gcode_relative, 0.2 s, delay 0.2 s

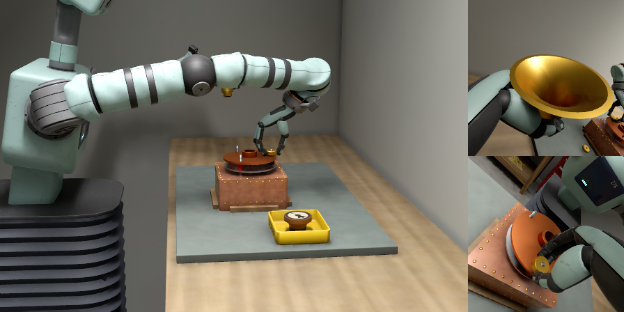R 572 -120 977, 0 0 -100, -98 18 0, 18, tips 9 25 103, 19 56 105, 5 54 104. L 499 305 1078, 0 -95 -31, -100 0 0, 28, tips 12 -18 104, 20 -58 105, 6 -59 105. Base. Camera 349 -1661 1363, 8 97 -25, 100 -9 -1

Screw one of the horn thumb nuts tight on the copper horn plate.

T1 G91 G1 X-1.4 Y-1.0 Z-0.3 A-0.4 B-0.4 C-20.1 S2.4
T2 G91 G1 X0.0 Y0.0 Z0.0 A0.0 B0.0 C0.0 S12.9
